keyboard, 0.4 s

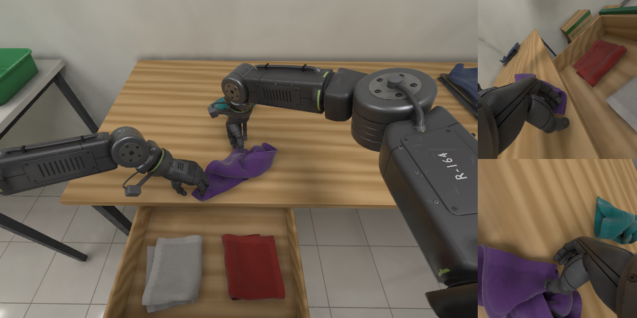R -2 489 423, 20 85 -49, -31 53 79, 37, tips 13 15 104, 18 64 105, 3 65 105, -10 65 102, -23 67 92. L -122 508 283, 0 100 0, -100 0 -7, 27, tips 12 -19 104, 18 -59 105, 4 -59 105, -10 -60 103, -23 -62 92. Base. Head 0 52. Camera 1324, 0 79 61, 100 0 0

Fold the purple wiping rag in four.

R> f1 s2 x12 thumb 0 4 0 index 0 -6 0 middle 0 -5 0 ring 0 -7 0 little 0 -5 0 L> x14 thumb 0 -5 0 index 0 5 0 middle 0 6 0 ring 0 8 -1 little 0 7 0
